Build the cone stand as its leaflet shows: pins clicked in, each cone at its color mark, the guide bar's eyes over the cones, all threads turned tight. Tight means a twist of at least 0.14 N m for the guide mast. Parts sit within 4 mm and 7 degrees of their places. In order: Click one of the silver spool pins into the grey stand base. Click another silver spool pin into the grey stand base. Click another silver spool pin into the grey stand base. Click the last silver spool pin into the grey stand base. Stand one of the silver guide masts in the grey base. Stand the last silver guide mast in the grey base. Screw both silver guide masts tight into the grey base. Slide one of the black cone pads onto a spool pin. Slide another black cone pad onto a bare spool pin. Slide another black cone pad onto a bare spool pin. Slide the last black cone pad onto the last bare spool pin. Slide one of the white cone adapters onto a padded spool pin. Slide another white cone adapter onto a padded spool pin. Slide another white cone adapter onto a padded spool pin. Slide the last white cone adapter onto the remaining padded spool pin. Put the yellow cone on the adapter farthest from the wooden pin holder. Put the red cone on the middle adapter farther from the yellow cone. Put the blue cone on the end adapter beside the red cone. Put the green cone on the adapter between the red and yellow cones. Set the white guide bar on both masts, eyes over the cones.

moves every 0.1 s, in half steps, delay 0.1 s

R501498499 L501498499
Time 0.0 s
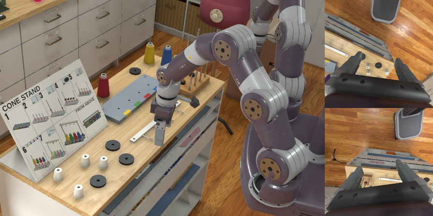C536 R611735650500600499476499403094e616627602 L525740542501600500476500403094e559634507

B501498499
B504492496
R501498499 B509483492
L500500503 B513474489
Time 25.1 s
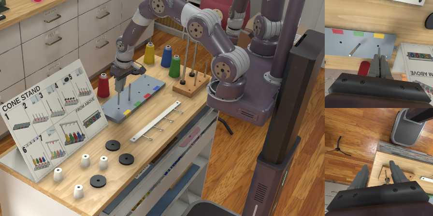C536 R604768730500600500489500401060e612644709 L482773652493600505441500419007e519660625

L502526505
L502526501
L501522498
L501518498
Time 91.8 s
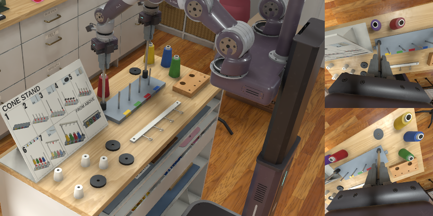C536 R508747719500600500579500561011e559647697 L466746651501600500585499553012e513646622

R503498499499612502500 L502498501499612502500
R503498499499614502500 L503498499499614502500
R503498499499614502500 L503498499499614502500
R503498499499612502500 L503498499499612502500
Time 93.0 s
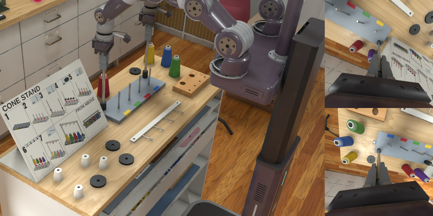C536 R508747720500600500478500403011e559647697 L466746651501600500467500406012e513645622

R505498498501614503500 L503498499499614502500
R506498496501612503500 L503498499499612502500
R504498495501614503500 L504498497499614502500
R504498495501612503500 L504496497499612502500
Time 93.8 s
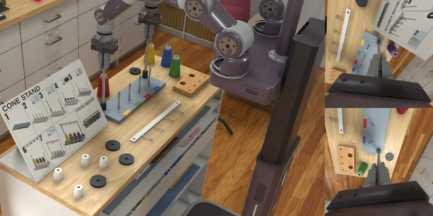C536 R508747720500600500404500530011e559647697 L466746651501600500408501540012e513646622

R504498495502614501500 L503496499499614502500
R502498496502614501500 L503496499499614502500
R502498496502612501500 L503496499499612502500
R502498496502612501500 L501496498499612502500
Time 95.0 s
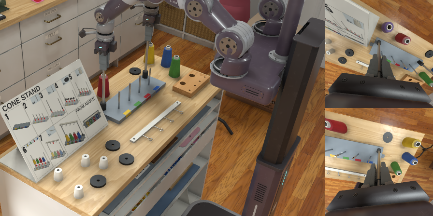C536 R508747719500600500517500599022e559647697 L466746651501600500527500596023e513646622

hold
R503498499500492500500 L503500499500492500500
R503498499500454500500 L501500498502454501500
R503498499500412500500 L501500498502412501500
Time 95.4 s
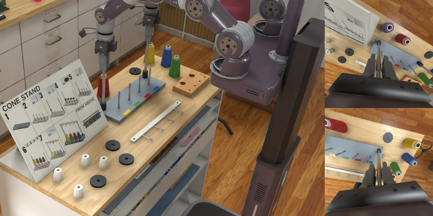C536 R508747719500600500511500599022e559647697 L466746651501600500522500598023e513646622

R503498499500390500500 L503498499500390500500
R503498499500388500500 L504498500500388500500
R503498499502388501500 L503498499502388501500
R503498499502388501500 L503498499502388501500
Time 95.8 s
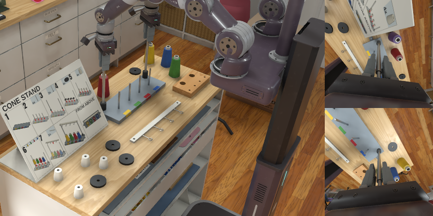C536 R508747719500600500438500578022e559647697 L466746651500600500447500585023e513646622

R503498499501388498500 L504498497500388500500
R503498499501388498500 L503498499500388500500
R503498499500388500500 L503498499500388500500
R503498499500386500500 L503498499502386501500
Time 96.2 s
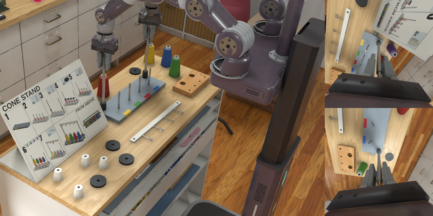C536 R508747719500600501400500508022e559647697 L466746651500600500402500519023e513646622

R503498499501388498500 L503498499502386501500
R503498499503388499500 L503498499503388499500
R503498499502386501500 L503498499503388499500
R503498499500388500500 L501498498500388500500
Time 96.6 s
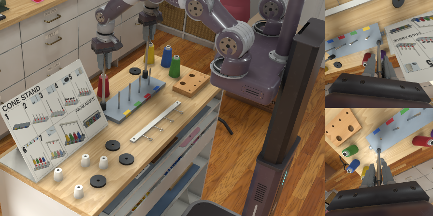C536 R508747719499600501426500433022e559647697 L466746651500600501419500441023e513646622

R503498499501386498500 L503498499500386500500
R503498499501388498500 L503498499502388501500
R503498499500388500500 L503498499502388501500
R503498499500388500500 L504498497500386500500
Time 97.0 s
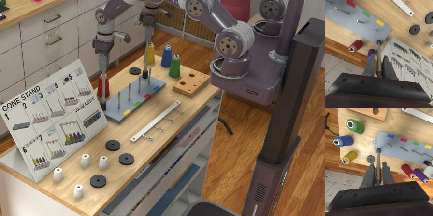C536 R508747719500600500499500400022e559647697 L466746651499600500488500401023e513646622

R503498499502386501500 L503498499500386500500
R503498499502388501500 L503498499502388501500
R503498499503386499500 L503498499502388501500
R503498499501388498500 L503498499502388501500
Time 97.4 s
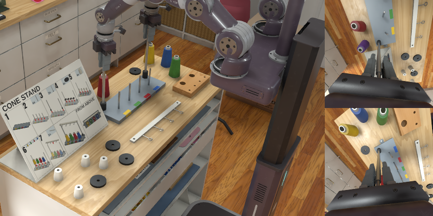C536 R508747719499600500572501431022e559646697 L466746651500600500565500424023e513646623

R501498498500386500500 L503498499502386501500
R503498499500388500500 L501496498502388501500
R503498499502388501500 L503496499500388500500
R503498499502388501500 L503498499500386500500
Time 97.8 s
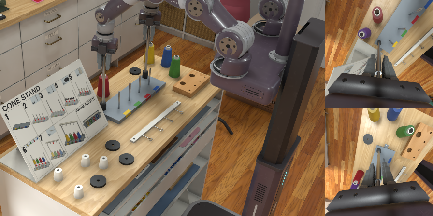C536 R508747719500600500600500507022e559647697 L466746651500600500600500496023e513646622

R503498499502388501500 L503498499502388501500
R503498499500394500478 L503498499502396501478
R503498499500432500500 L503498499500434500500
L503498499500474500500
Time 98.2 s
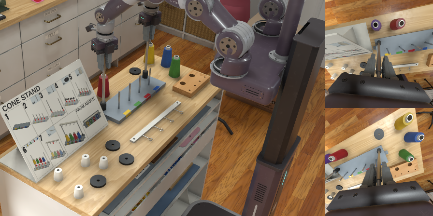C536 R508747719500600500567500574011e559647697 L466746651501600500575500566012e513646622

hold
R503498499500508500500 L503498499500508500500
R503498499500546500500 L503498499499546502500
R503498499500588500500 L503498499499588502500
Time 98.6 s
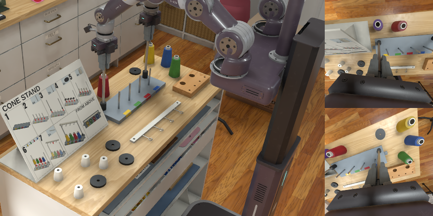C536 R508747719500600500568500574011e559647697 L466746651501600500575499566012e513646622

R503498499499608502500 L503498499499608502500
R503498499499610502500 L503498499499612502500
R503498499499614502500 L503498499497614501500
R503498499499614502500 L503498499497614501500
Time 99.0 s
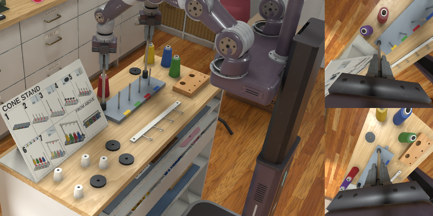C536 R508747719500600500600500505011e559647697 L466746651501600500600499494012e513646622

R503498499499612502500 L503498499499612502500
R504498500499614502500 L503498499499614502500
R504498500499612502500 L503498499499612502500
R504498500499614502500 L503498499499612502500
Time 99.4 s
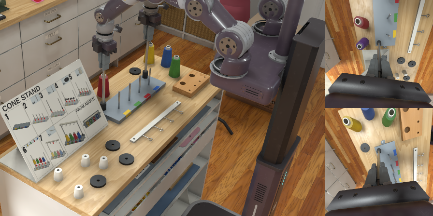C536 R508747719500600500572500430011e559647697 L466746651501600500564500423012e513646622

R505498498499614502500 L504498500499614502500
R505498498501614503500 L504498500499614502500
R504498497501616503500 L504498500499616502500
R504498497501614503500 L503498499499614502500
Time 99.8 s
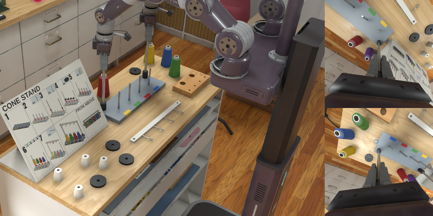C536 R508747720500600500498500400011e559647697 L466746651500600500487500401012e513646622

R503498499499614502500 L503498499498614499500
R501498498500614500500 L500498500498614499500
R501498498500612500500 L502498501497612501500
R502498501499612502500 L503498499497614501500
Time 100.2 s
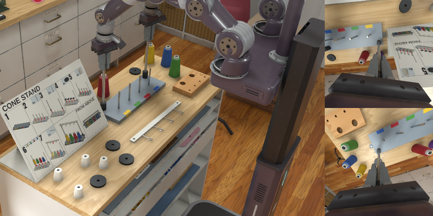C536 R508747719500600501425500434011e559647697 L466746651500600501419501442012e513646622

R503498499499614502500 L503498499497614501500
R503498499499616502500 L504498497497614501500
R503498499499614502500 L504498497499614502500
R504498500498614504500 L503498499499614502500
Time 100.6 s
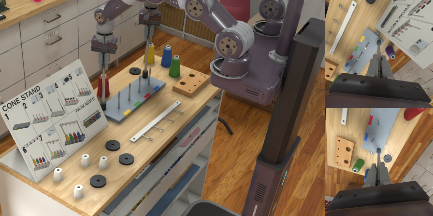C536 R508747719500600501400500510011e559647696 L466746651501600500402501520012e513646622

R504498500498612504500 L503498499499612502500
R504498500498614504500 L503498499499614502500
R505498498498614504500 L504498500499614502500
R505498498501616503500 L504498500499616502500
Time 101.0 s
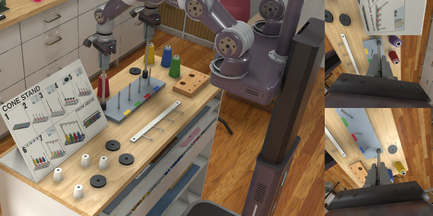C536 R508747719501600500439500579011e559647697 L466746651501600500448500585012e513646622

R504498497501614503500 L503498499500614500500
R504498497501606503500 L503498499500606500500
R504498497502568501500 L501498498500568500500
hold
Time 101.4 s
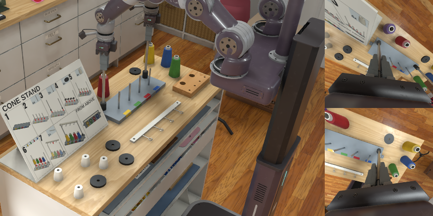C536 R508747720500600500511500599011e559647697 L466746651500600500522500598012e513646622

R504498497500506500500
hold
hold
R501498498500500500533 L503498499500502500533
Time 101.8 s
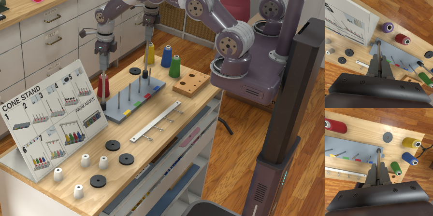C536 R508747720500600500517500599011e559647697 L466746651500600500526500596011e513646622

hold
L503498499
R504498497
R503498499502492501500 L503498499500492500500
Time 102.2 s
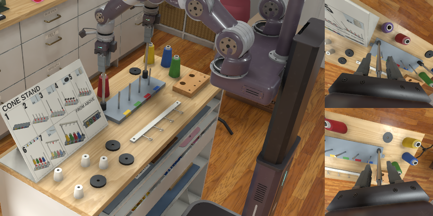C536 R508747719500600500517500599044e559647697 L466746651500600500527500596044e513646622

R503498499502454501500 L503498499500454500500
R503498499500414500500 L503498499500414500500
R503498499500392500500 L503498499500392500500
R503498499500388500500 L503498499500388500500
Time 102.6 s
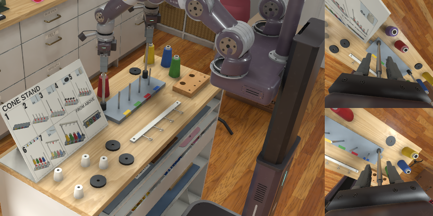C536 R508747719500600500476500597044e559647697 L466746651501600500486500599044e513646622

R503498499500388500500 L503498499502388501500
R503496499502388501500 L503498499502388501500
R503498499502388501500 L503498499500388500500
R503498499501390498500 L503498499500390500500
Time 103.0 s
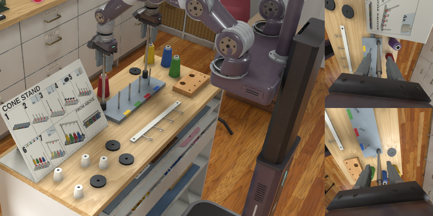C536 R508747719499600501413499549044e559646697 L466746651500600501418500558044e513646622

R503498499501388498500 L503498499500388500500
R503498499500388500500 L503498499502388501500
R503498499500388500500 L503498499502388501500
R504498497503398499500 L504496495500398500500
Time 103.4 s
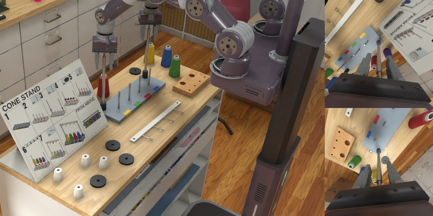C536 R508747719499600500405499470044e559646697 L466746651500600500402500480044e514646622

R510496489502434501500 L511494487500434500500
R519494478500474500500 L519492476500474500500
R533490465 L528490460
R542488454 L533490447
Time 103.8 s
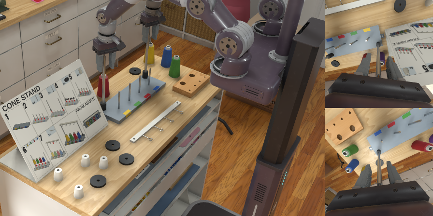C536 R511747717499600501424500435044e560644696 L468746648500600500418500443044e514644621

R548490457 L526492433
R549496464 L513494424
R541500475 L502498423
R528502487 L496500431
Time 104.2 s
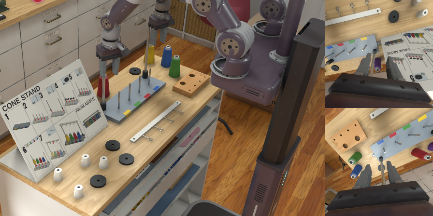C536 R520745708499600501424500435044e564636691 L472744633499600500418500443044e516636614

R515500496 L492500447
L495500464
L500498482
hold
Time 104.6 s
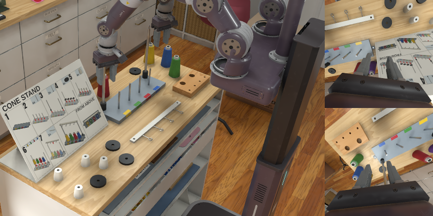C536 R522746707499600501424500435044e565634691 L470745623500600500418500443044e514635607

hold
hold
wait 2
L504498502
hold
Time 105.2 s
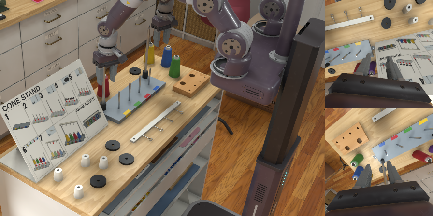C536 R523746707499600501424500435044e565634691 L470745623500600500418500443044e514635607

L502498501
hold
hold
R503500499
R503508499e500512500 L503506499e495508502
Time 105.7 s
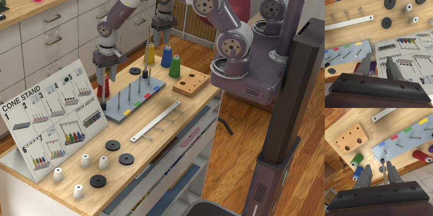C536 R523746707499600501424500435044e565634691 L470745623500600500418500443044e514635607

R503522499e500526500 L504522500e495522502
R503536499e497538501 L504538500e495538502
R503544499e495544502 L502542501e495544502
R502538501e496540503 L500536500e497540501
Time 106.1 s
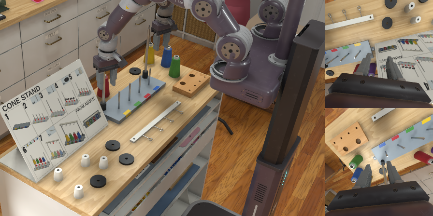C536 R523752707499600501424500435044e565639691 L471751623500600500418500443044e513639608

R502534501e497538501 L503534499e498538499
R504530500e500536500 L504532500e500536500
R505532498e500536500 L504532500e500538500
R503536499e497540501 L502534501e497540501
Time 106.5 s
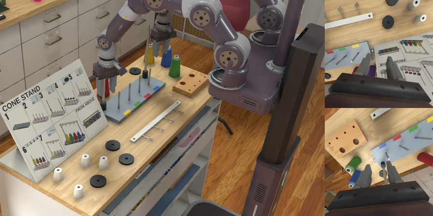C536 R523759707499600501424500435044e565647691 L471759623500600500418500443044e513647608

R500532500e497538501 L500532500e497536501
R502530501e497534501 L500530500e498534499
R503530499e499532502 L503530499e500534500
R503526499e500532500 L504526500e500530500
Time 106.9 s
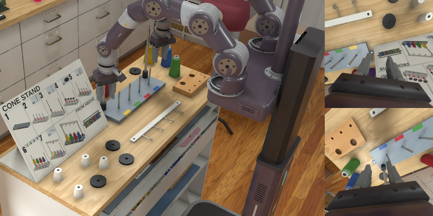C536 R523767707499600501424500435044e564654691 L470766623500600500418500443044e513654608

R503514499e503524499 L503514499e503522499
L503502499
hold
hold
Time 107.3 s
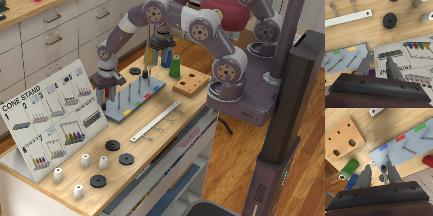C536 R523769707499600501424500435044e565658691 L470768623500600500418500443044e514658607

hold
L503502486
L503506470
L504512446
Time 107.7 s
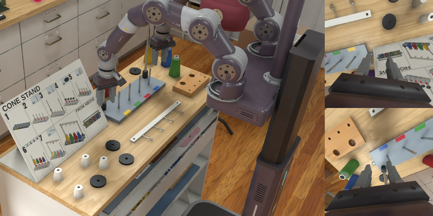C536 R523770707499600500424500435044e565658691 L471769622500600500417500444044e514658607

L506518429500500500504
L505522411
L505524402500500500513
L506526396
